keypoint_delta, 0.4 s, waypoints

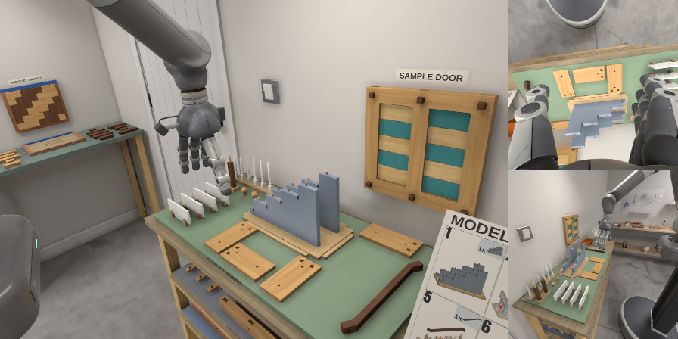R -148 336 760, 0 100 0, -51 0 86, 152, tips 0 -92 176, 30 90 178, 0 90 178, -30 90 178. Base. Camera 647, -4 41 91, 99 11 0

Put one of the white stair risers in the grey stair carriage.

R503502502500500499500500499 B586500500
